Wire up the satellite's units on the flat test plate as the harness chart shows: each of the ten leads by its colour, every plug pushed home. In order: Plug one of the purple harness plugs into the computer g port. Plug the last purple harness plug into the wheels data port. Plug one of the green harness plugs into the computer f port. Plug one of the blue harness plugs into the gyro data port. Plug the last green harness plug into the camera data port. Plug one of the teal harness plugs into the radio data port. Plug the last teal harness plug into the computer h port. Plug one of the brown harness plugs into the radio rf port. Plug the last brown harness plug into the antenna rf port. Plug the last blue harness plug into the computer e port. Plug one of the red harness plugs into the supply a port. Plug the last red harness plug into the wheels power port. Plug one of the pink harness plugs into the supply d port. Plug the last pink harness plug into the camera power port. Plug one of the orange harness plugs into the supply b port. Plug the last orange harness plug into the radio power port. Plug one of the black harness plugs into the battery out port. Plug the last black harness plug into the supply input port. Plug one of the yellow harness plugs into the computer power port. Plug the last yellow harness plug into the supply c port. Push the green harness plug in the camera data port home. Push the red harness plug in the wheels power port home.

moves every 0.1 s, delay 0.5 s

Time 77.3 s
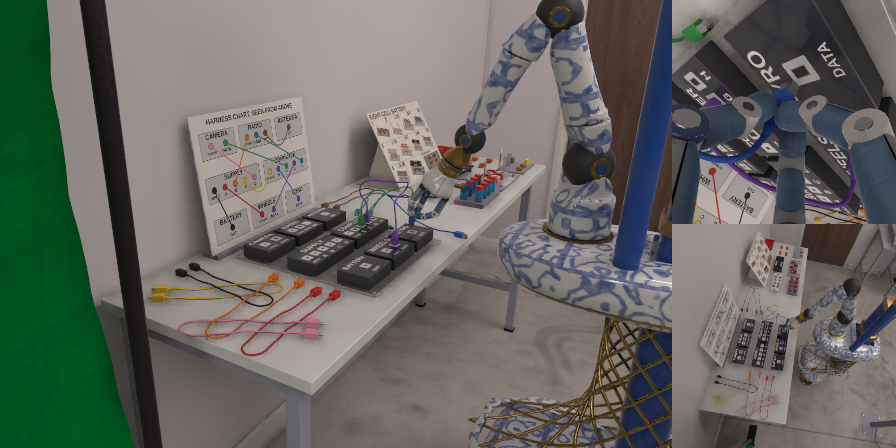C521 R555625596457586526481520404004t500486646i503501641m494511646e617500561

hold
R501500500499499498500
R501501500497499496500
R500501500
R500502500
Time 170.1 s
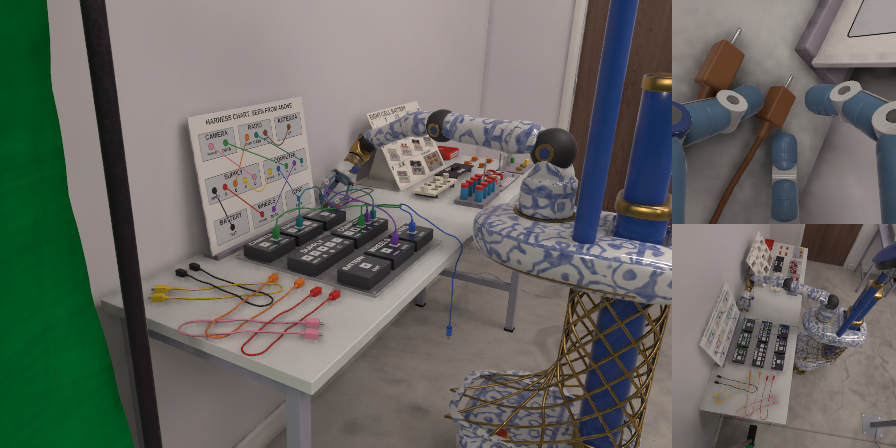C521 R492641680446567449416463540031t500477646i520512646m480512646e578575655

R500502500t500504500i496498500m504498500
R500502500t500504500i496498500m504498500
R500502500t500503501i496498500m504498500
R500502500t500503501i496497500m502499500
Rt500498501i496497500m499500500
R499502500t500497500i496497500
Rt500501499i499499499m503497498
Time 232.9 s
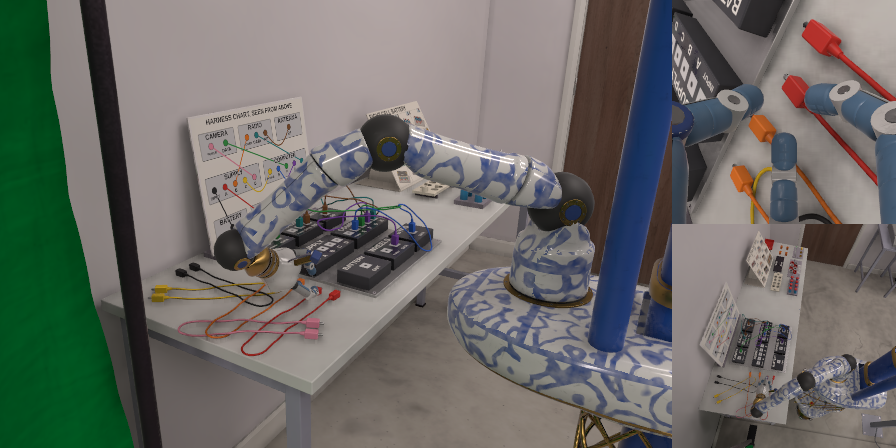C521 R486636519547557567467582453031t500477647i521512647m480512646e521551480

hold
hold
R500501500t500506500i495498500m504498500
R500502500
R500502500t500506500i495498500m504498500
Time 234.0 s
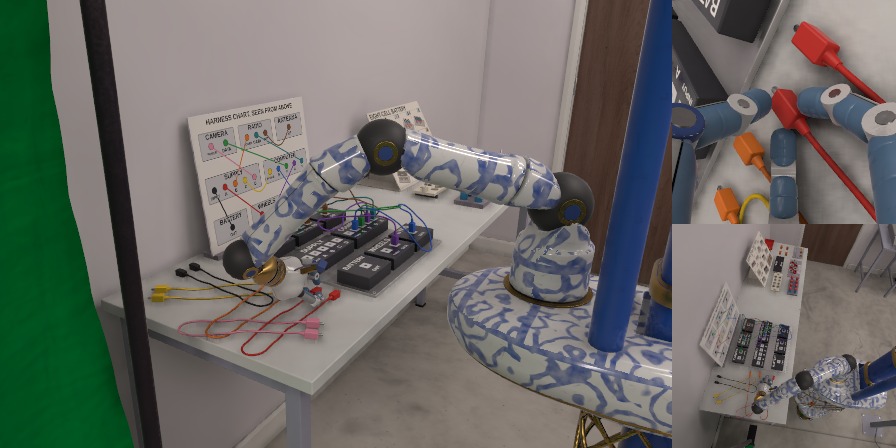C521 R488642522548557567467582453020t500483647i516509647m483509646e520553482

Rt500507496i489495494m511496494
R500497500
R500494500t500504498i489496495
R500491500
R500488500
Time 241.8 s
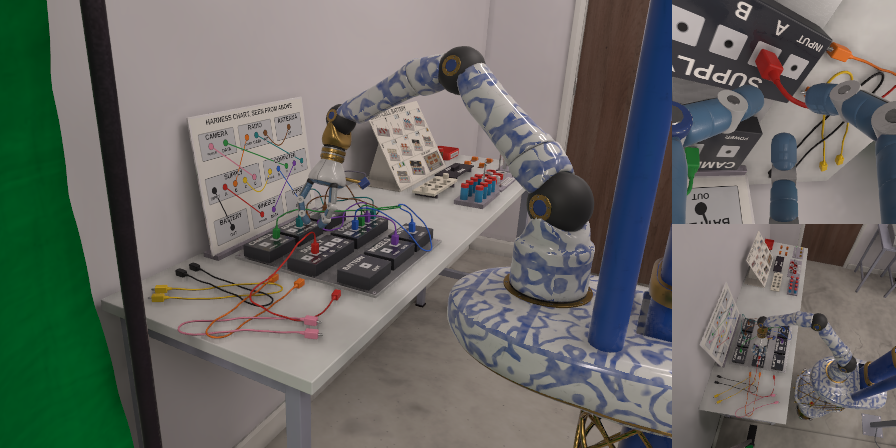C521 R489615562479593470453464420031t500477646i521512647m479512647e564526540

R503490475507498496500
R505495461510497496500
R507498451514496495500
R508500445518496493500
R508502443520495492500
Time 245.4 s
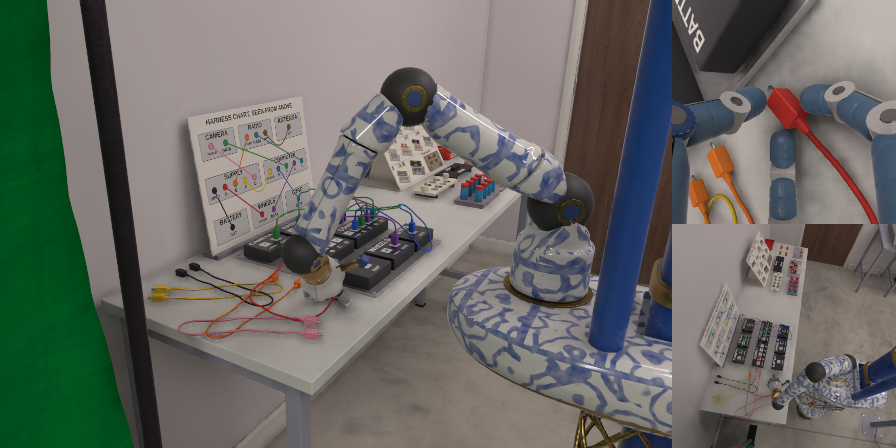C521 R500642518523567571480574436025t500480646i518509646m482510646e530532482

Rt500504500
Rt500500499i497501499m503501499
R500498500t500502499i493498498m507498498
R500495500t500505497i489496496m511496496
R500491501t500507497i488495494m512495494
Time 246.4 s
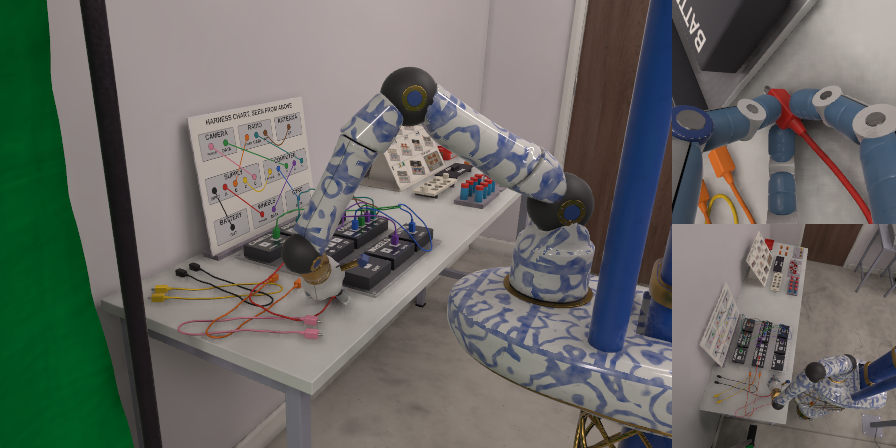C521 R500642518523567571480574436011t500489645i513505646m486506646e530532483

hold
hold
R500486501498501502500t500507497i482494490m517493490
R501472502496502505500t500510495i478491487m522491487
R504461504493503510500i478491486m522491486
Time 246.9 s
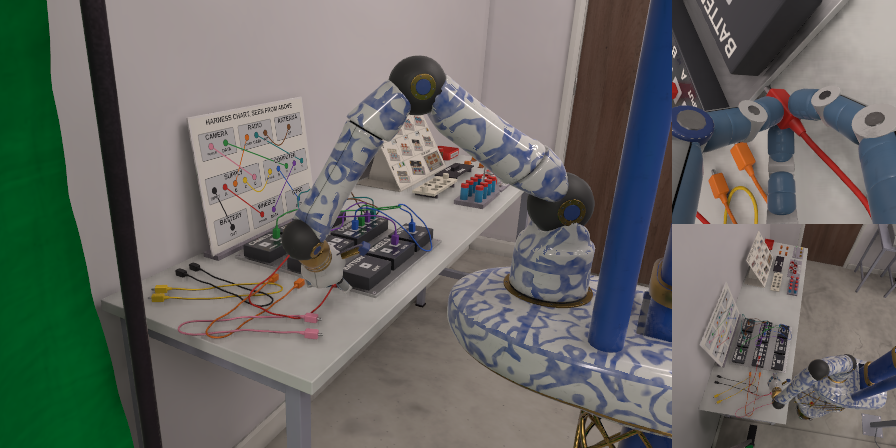C521 R500635519522567571479574436009t500491644i513505646m487505646e534528483

R506454507490504513500i478491486
R510451513486506516500
R514452519484507518500i477492486m522492486
R518459525483508519500
R521467530482509518500
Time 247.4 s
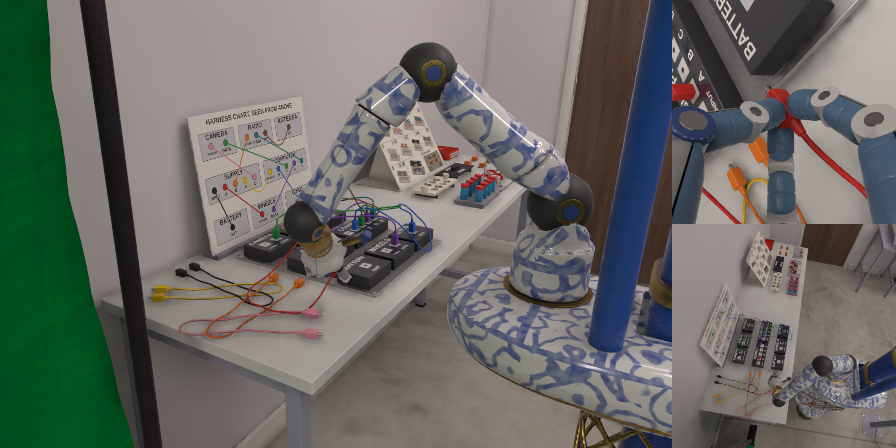C521 R500628519520571568474570434007t500492644i512504646m487505646e538523484

R523477534481509517500
R525485535480509516500
R526492536480509516500
R526498538480509515500
R526503538479509514500
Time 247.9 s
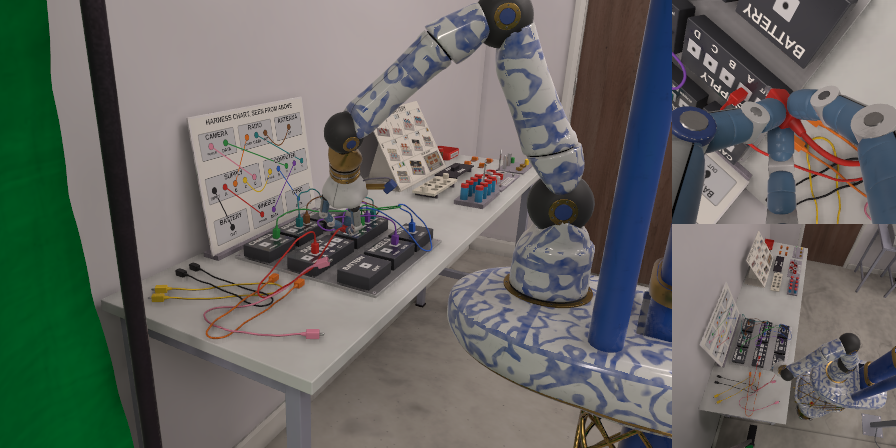C521 R506606526502588547450542424007t500492644i512504646m487505646e569501492

R526508538478509514500
R526515538478509514500t500508496i476493486m523493486
R525524537478508513500
R520533530480507511500i476493485
R515539521483506509500t500507496
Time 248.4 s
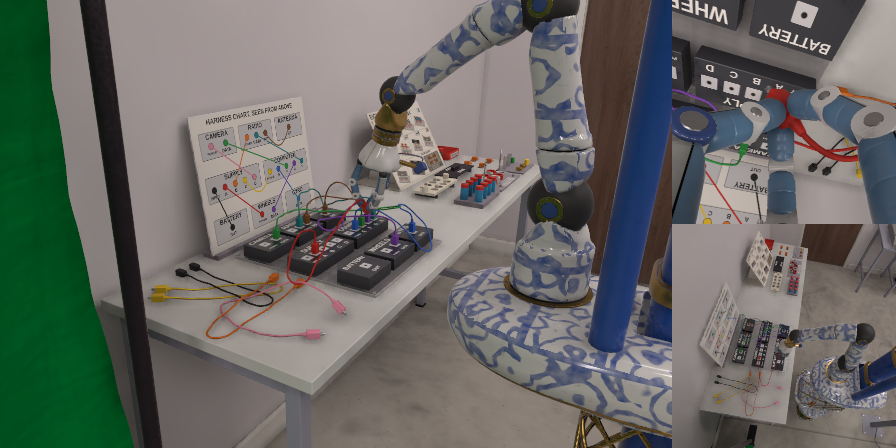C521 R520599546477597511430491429007t500492644i512504646m487505646e588496495

R509538512487505507500
R504533506491504504500
R502527501495502502500
R501520500m524493486
R500510499
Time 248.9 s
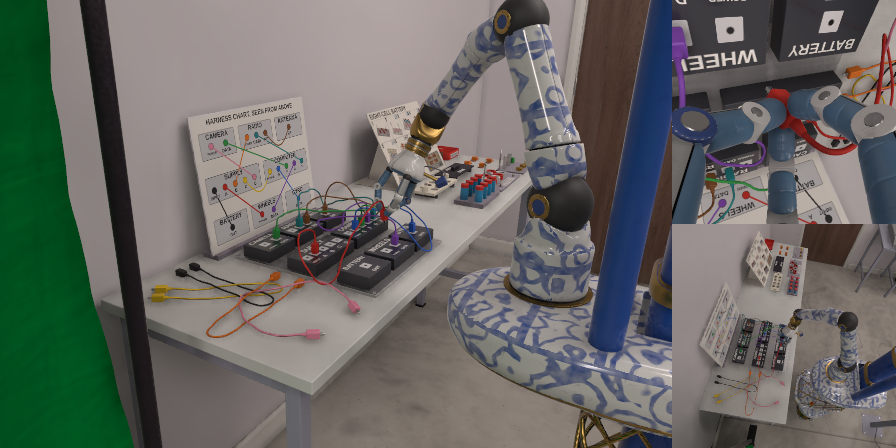C521 R531612564455587479427451453007t500493644i512504646m487505646e585503517

R500503500i475493485
hold
Ri475494485
hold
R501502500499501502500
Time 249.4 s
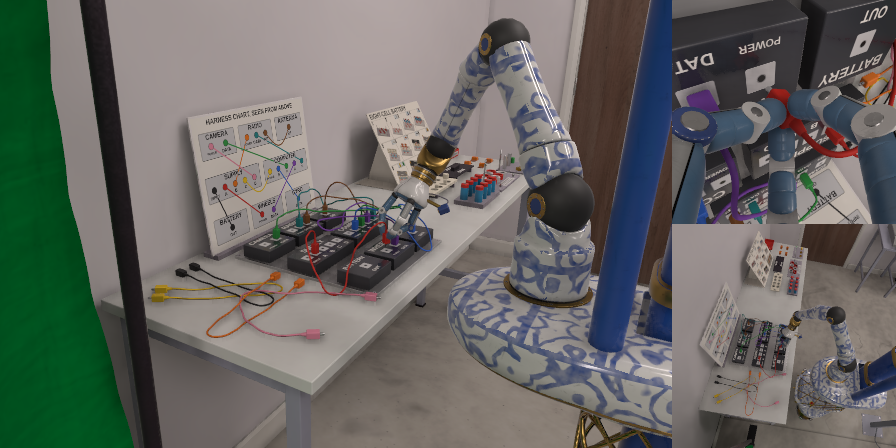C521 R533626566450581471428442462007t500493644i512504646m487505646e583513534

R502504500498502504500t500506497
R502503500
R501502499
R500502499
R500503500
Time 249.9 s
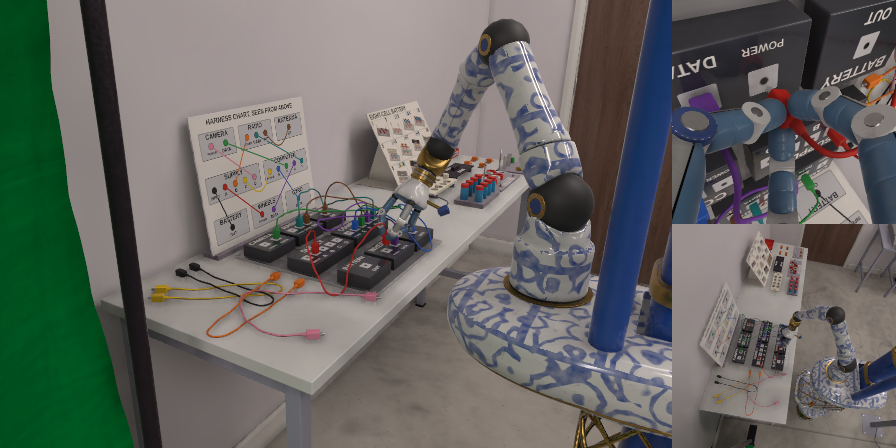C521 R533627566449581471428442462007t500493643i512505646m487506646e583513535

R500504500
R500505500t500505497m524493485
R500507500
R500508500m524493485
R500509500
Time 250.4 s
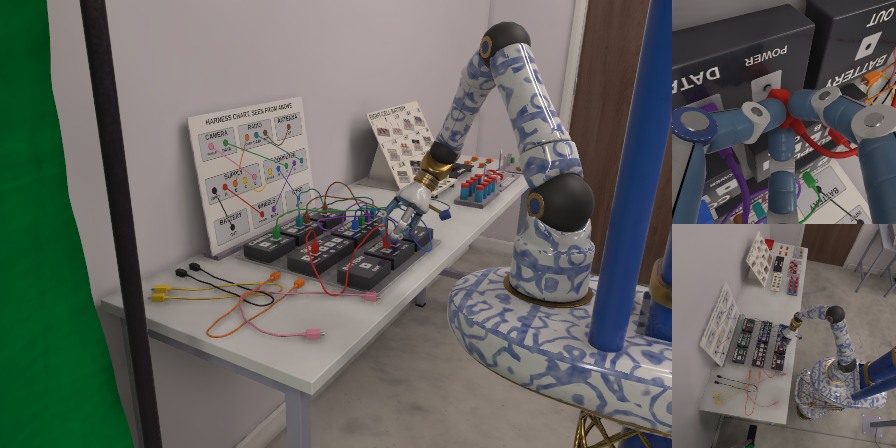C521 R534628566446579471429439465007t500493644i512505646m487505646e584515537

R499509500
R499507500
Rt500503499
Rt500502499
hold
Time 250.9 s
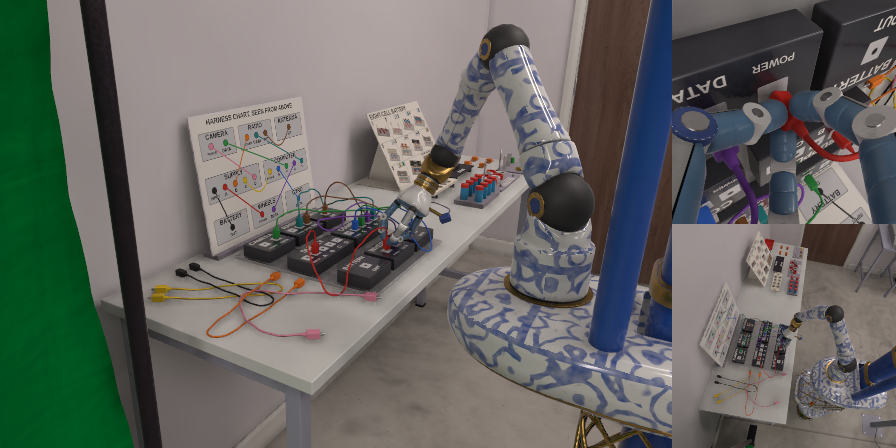C521 R534630566446579471430438465007t500494643i512506646m487507646e584516538

Ri481493489m518493490
R499503500t500501500i493498497m507498497
R500502500t500499500i500500501m500500501
R500501500i501500500m499500500
Rt500498500i501501500m499501500
R499500500t500497500i501501499m499501499
R499499500t500491501i504503499m495503499
R500498500t500488503i507505500m493505500
R500496500t500488503m494503501
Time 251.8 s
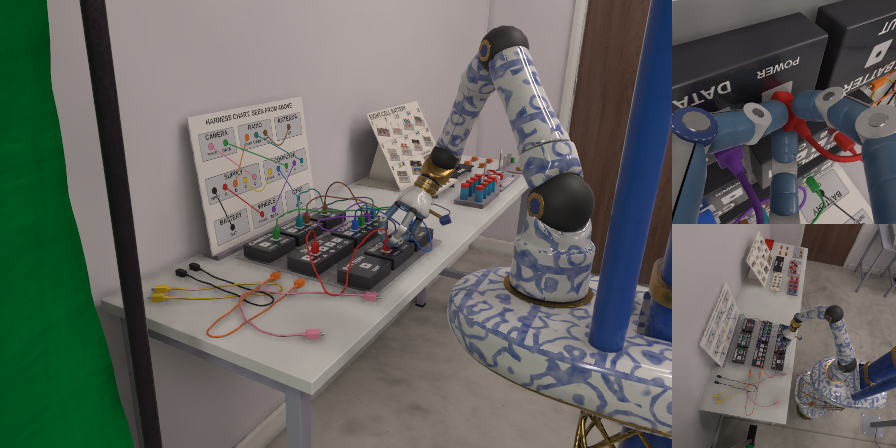C521 R534631566446579470430438465009t500494643i513507646m486508646e584516539

R500494500i503502500m498501501
R500492500t500496502i500500501
R500488500t500498501
R500483500500500499500
R500480499503500494500t500499500
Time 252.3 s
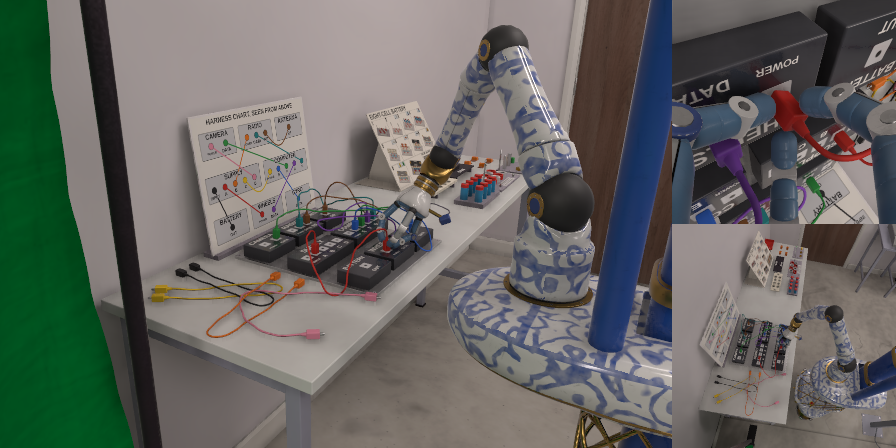C521 R534631566446579471429439465025t500483645i519511646m481512646e584516539

R499477499506500489500
R498471498509500484500
R498466499510500480500
R497465499511500479500
R497466499511500479500
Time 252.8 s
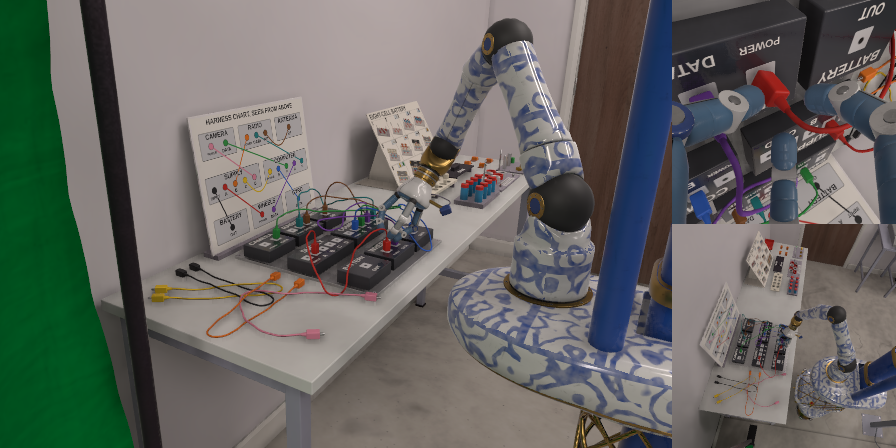C521 R534624566448580471428440464030t500477647i520511647m480512646e584513535

R498469499510500481500
R499475500508500485500
R499487501505500491500
R499496500
R500499500500500499500
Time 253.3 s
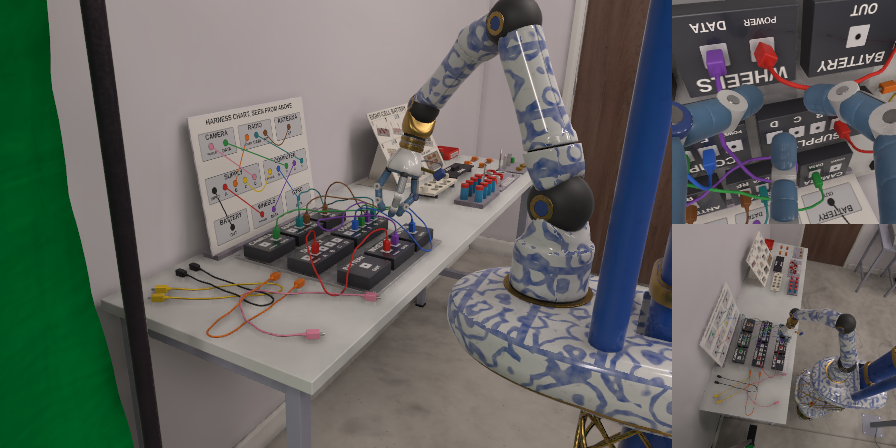C521 R534608566476596487414473457031t500477647i520511647m480512646e581503516

hold
hold
R496497490500500499500
R491493479500500497500
R487494467499501495500
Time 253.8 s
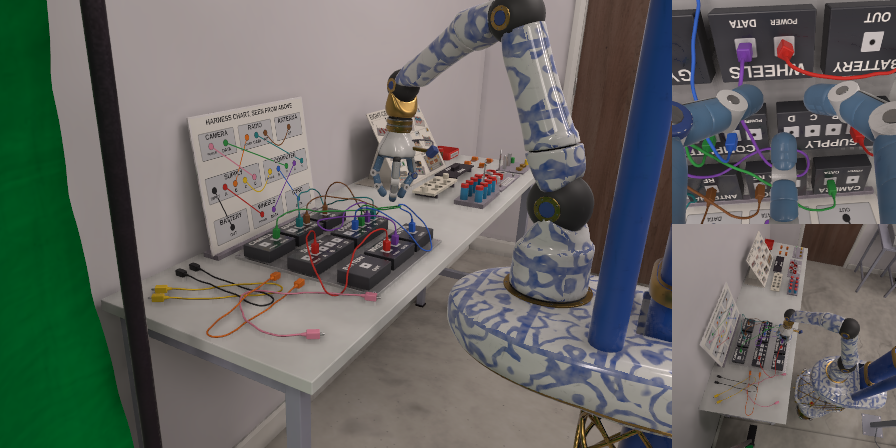C521 R534600566494600497411493455031t500477647i520511647m480512646e579501508

R484498460499501493500
R481500454498501491500
R480502451498502490500
R480508451498502489500
R481515454498502488500
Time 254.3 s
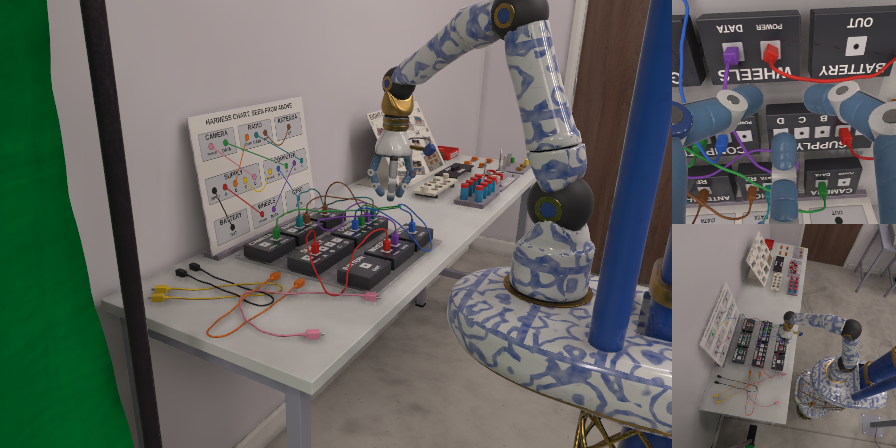C521 R532598560497600497411496455031t500477647i520511647m480512646e580500506

R483526460498502488500
R486537468499502489500
R490542477499501490500e461519502
R494541486499501492500e464521503
R496538492499501494500
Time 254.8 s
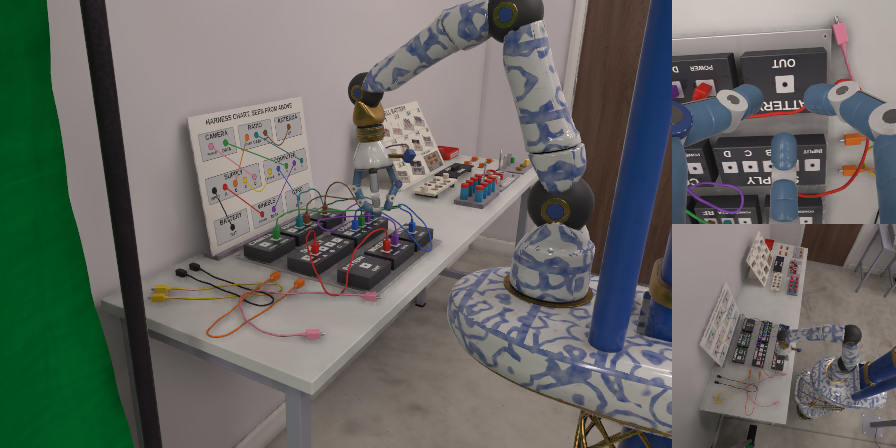C521 R522600534515599495410511458031t500477647i520511647m480512646e575500500

R498533496499501496500
R499527499
R500521500500500499500
R501511500
hold
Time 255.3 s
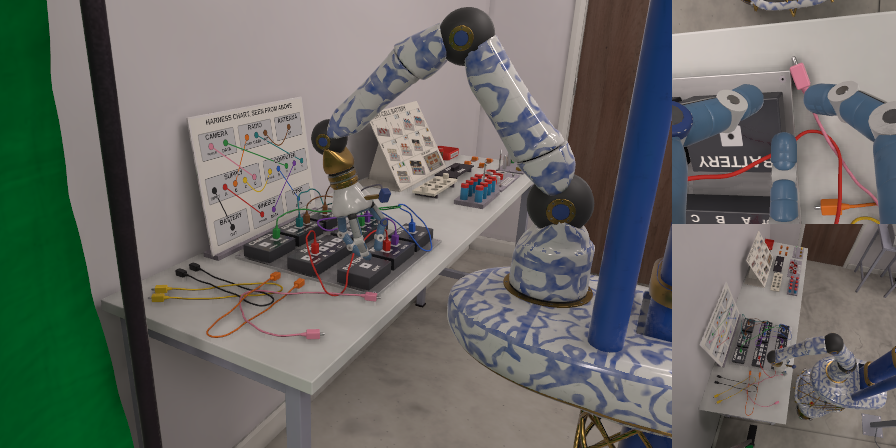C521 R517620521534594493413528460031t500477647i520511647m480512646e556509501

R500500500500500501500
hold
R500501500
R500506499
R500511499
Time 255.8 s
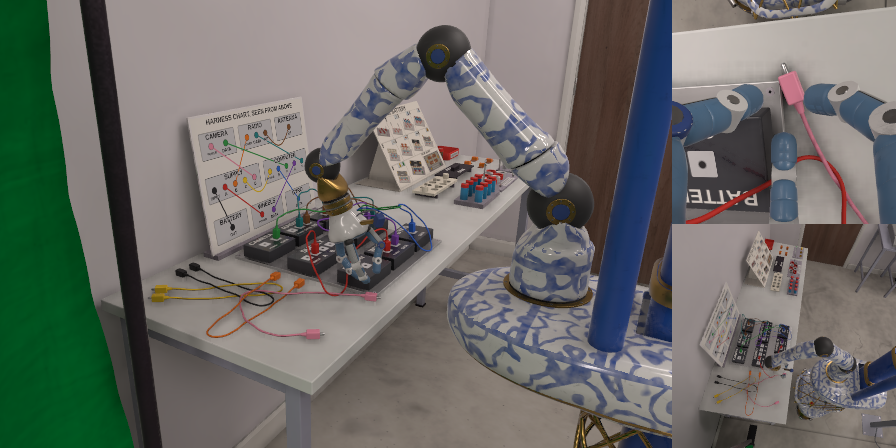C521 R517631520537592492414531461031t500477647i520511647m480512646e547516503

R499514499
R499515498
R500513498
R500510500
R500507500
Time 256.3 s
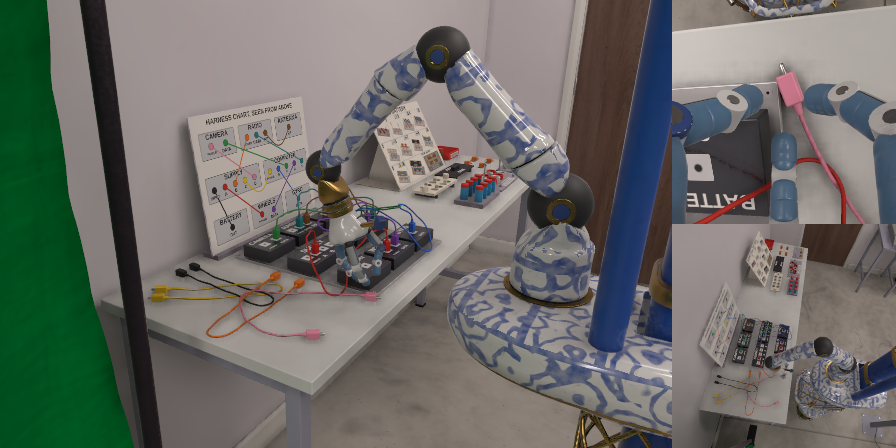C521 R517633520537593492413531461031t500477647i520511647m480512646e547517503

R501504500
R505502499
R507500498
R502499492
R496499487
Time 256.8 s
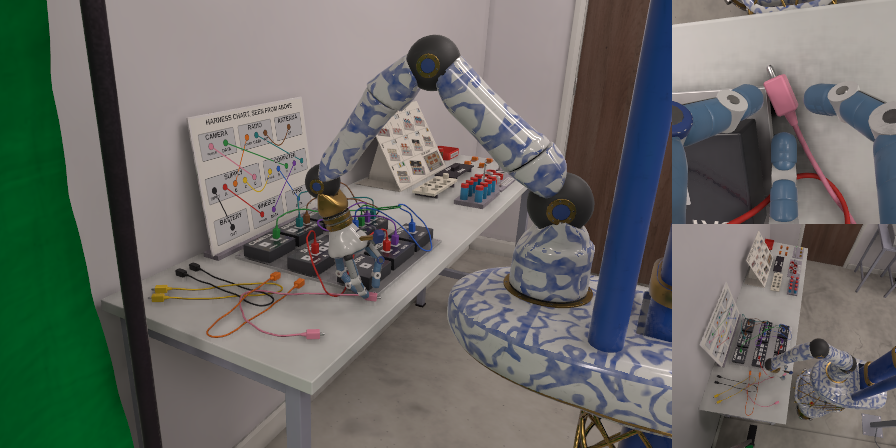C521 R517639520537593492413531461031t500477647i520511647m480512646e543520504

R493500485
R493500485
R495500487
R496500491
R499498496
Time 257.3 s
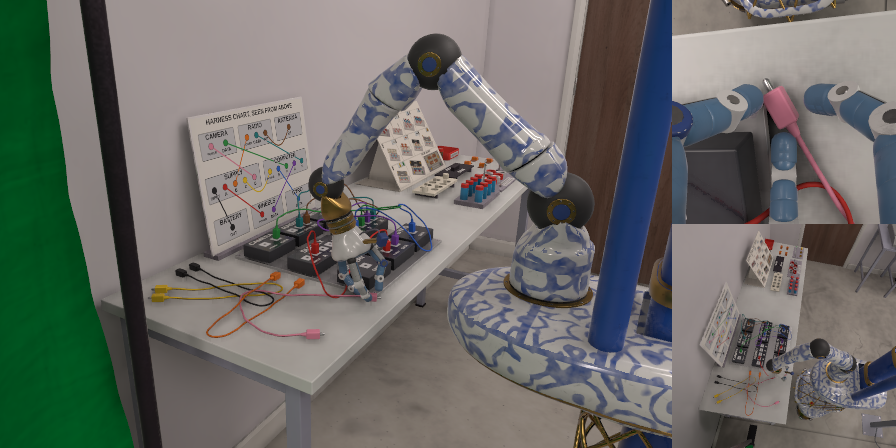C521 R518641517536593492413531461031t500477647i520511647m480512646e544520504

R501496501
R501492502
R500488501
R500482500
R500479500
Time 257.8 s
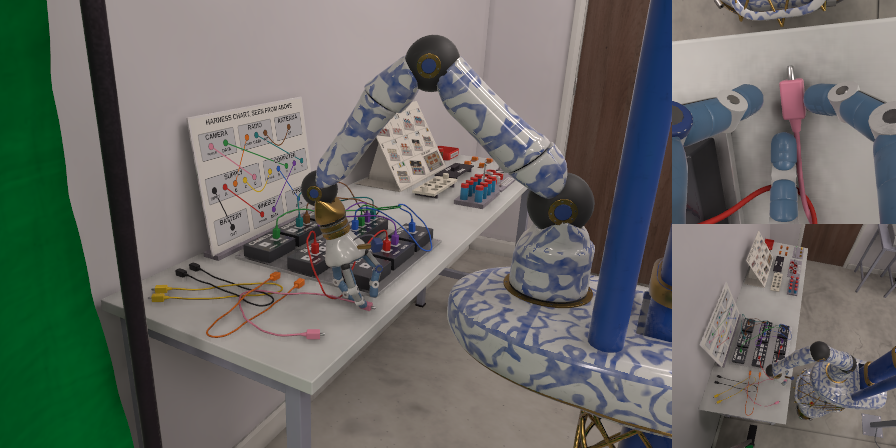C521 R515641511537593492413531461031t500477647i520511647m480512646e542520501

R500486500
hold
hold
hold
R499496501500503498500
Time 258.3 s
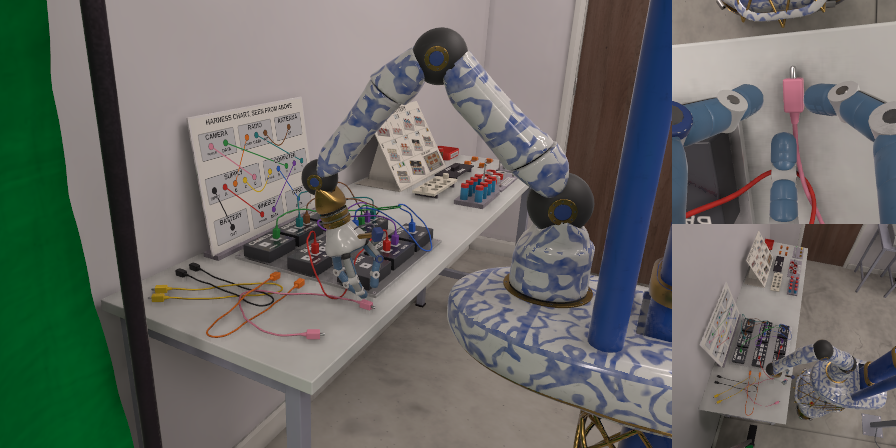C521 R515634511536593492413530461031t500477647i520511647m480512646e545517500

R497493502499506497500
R495495503499510494500
R494498504500514491500
R492500505500518489500
R492501505500520487500
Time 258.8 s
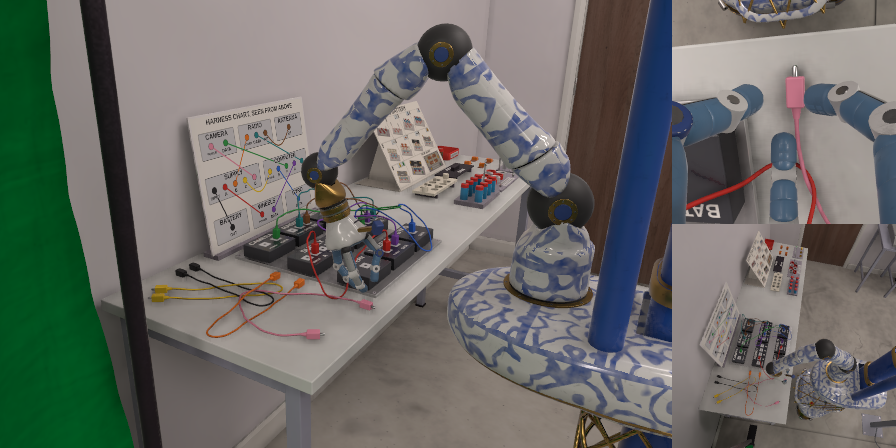C521 R515631511537593492413531461031t500477647i520511647m480512646e547515500

R493501505501520485500
R494501504502519484500
R494502504502519484500
R493502505502518484500
R493502505503517483500
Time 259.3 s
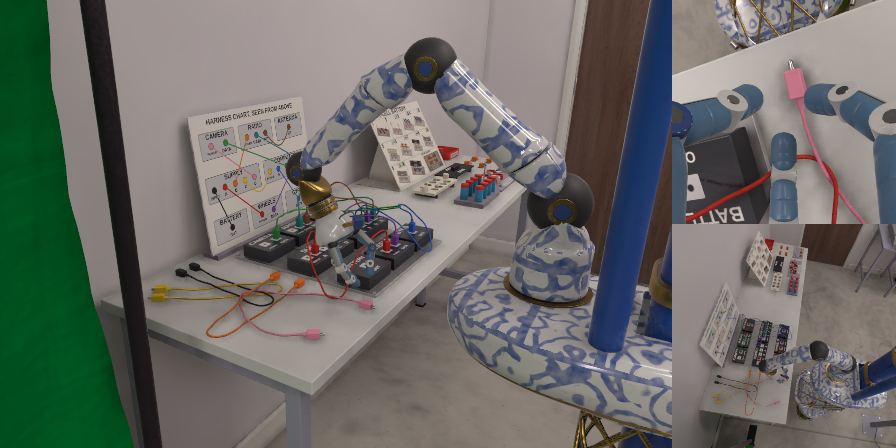C521 R512629513547586481412544483031t500477647i520511647m480512646e542521502

R494502504504516483500
R494503503504513484500
R495505503503510487500
R499508501502507491500
R503510499501504495500
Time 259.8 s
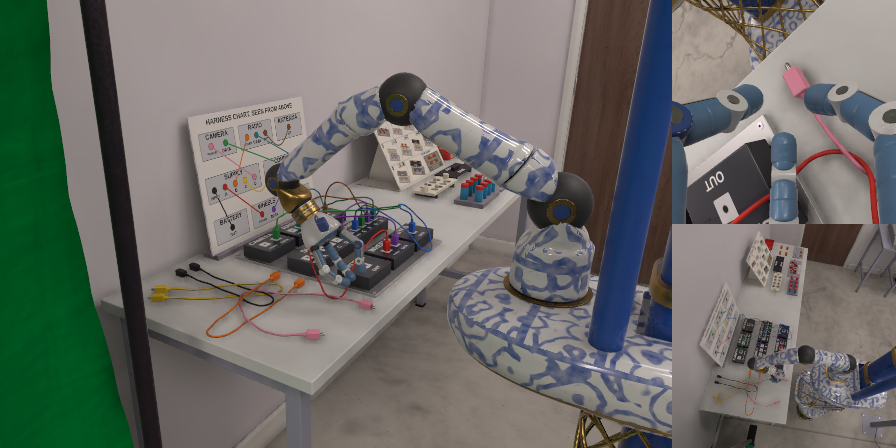C521 R509629515560573466426566512031t500477647i520511647m480512646e531537508

hold
R501502499
hold
R500500500
R501501500t500503500i497499499m502499500
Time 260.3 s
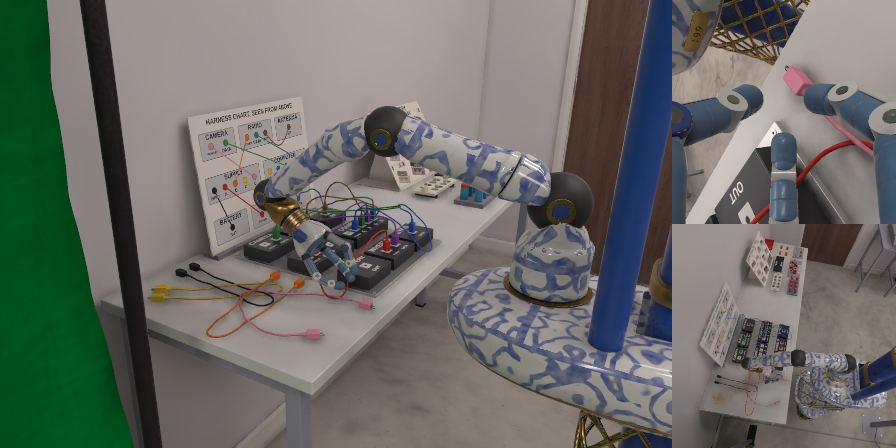C521 R507632516569558456451582531031t500477647i520511647m480512646e525552511

R508505495t500503499i495498498m503499499
R515510491t500508497i489494495m510495496
R515513490t500501500i500499500m500500501e500493491
R512515492t500505499i495497498m506496498
R508514495t500498501i504502502m497501502
R505512497t500498501i503502502m498502501
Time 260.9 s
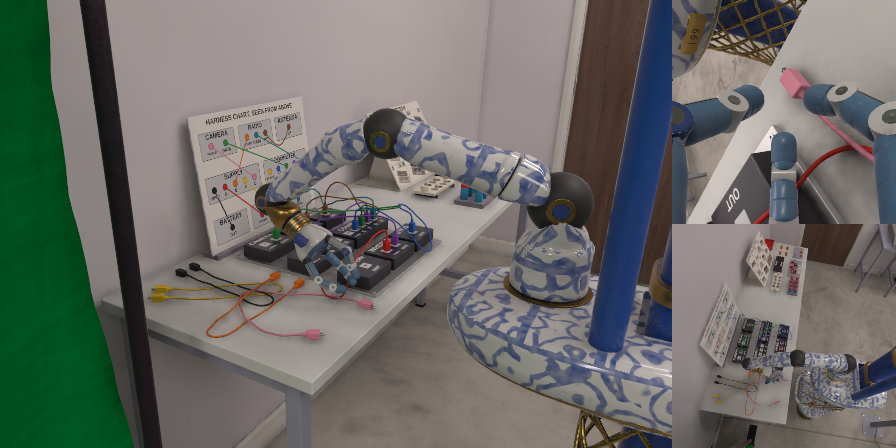C521 R507633515569557455452582531030t500477647i520511647m480511646e525553511

Rm496503502
Rm497503502
hold
Rm499502501
R500501500t500503500i497499500m503499500
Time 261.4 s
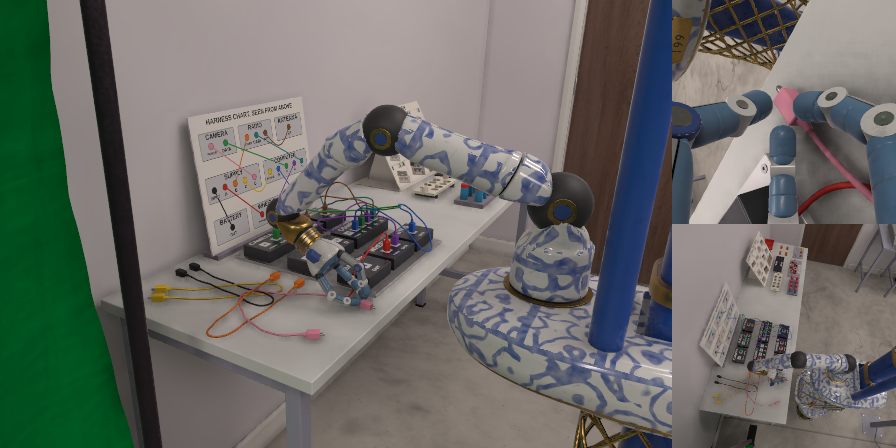C521 R514640511569557456452582531016t500483645i513508644m486507645e524551509

Rt500505500i496497500m506497499
R500502500i495497500m506497499
R501502500t500505500i495497500m506497499
R501502500t500505500i499500500m501500500
Rt500505500
Rt500502498i493498497m507498497
Rt500504497i488495495m512495495
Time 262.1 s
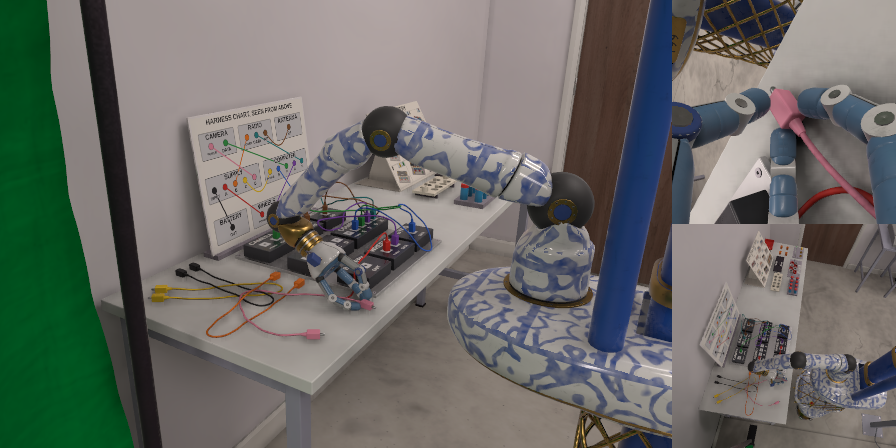C521 R514642511569558456452582531022t500481647i516509647m483509647e524552508

R500500500t500507496i485493493m515493493
R500498500
R500495500
R500491500
R501488500
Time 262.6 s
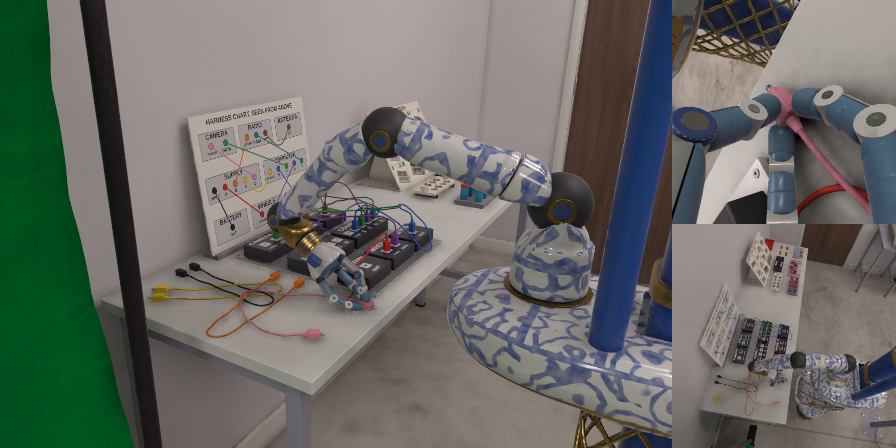C521 R514642511569558456452582531012t500489647i514506647m485506647e524552509

R501486500
R500485500
R500490500
hold
hold
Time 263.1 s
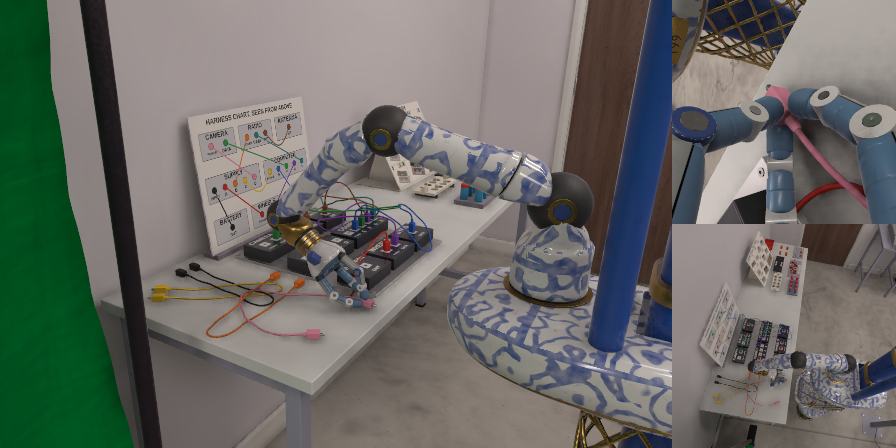C521 R514640511569558455452582531008t500491645i513504647m487504647e525551509

R500486501498499502500t500507496i484493491m516494491
R500471502496498506500t500512493i477490486m523490486
R500461505494496511500t500513493i476489485m524490485
R499456509492493515500
R498454516491491519500
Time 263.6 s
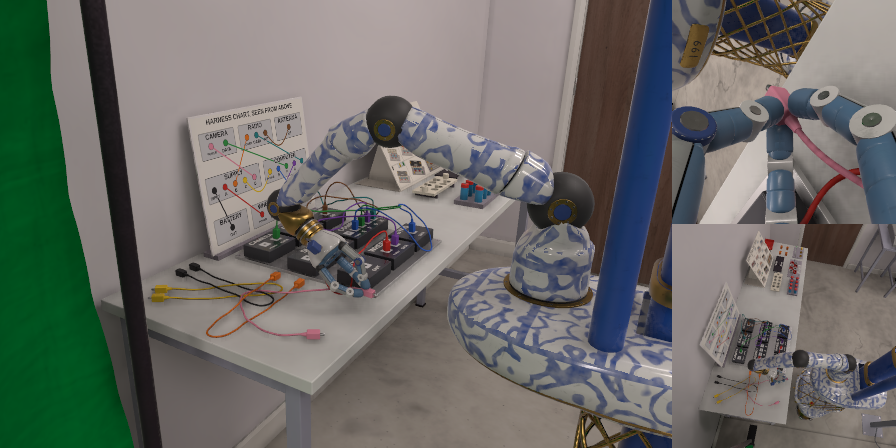C521 R514635511569558455452582531008t500491645i513504647m487504647e526547508

R498456522490490521500m524490485
R497463528490489522500
R496471532491488522500
R496478535492487522500
R496483536493487521500
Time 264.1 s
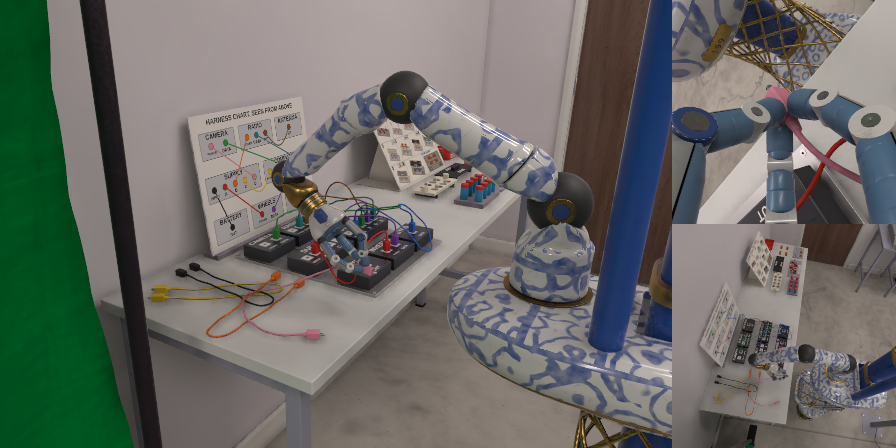C521 R514622512563562454441577523007t500492644i512504647m487504647e533534509

R495488538494487522500
R495493538494486522500
R496496538495486522500
R495499538497486523500
R495501538498485523500
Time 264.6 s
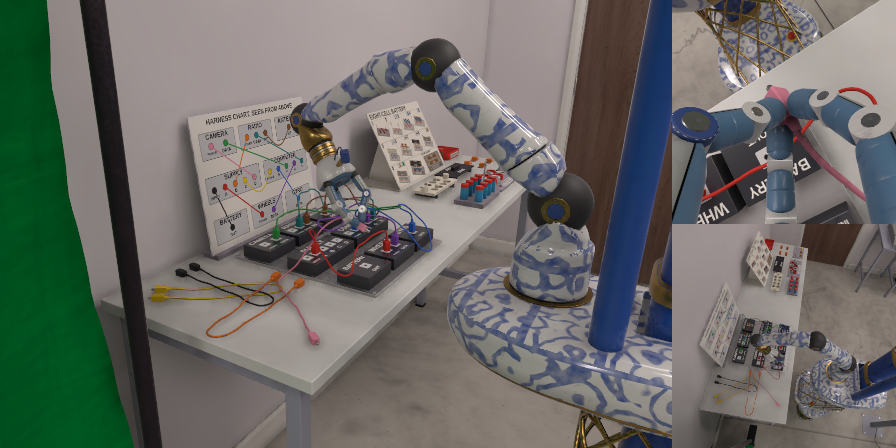C521 R511602528542578453411544493007t500492644i512504647m487504647e547522516

R495503539498485523500
R495506540499485523500
R495509540501485522500
R495516540502485522500
R495523540502486522500
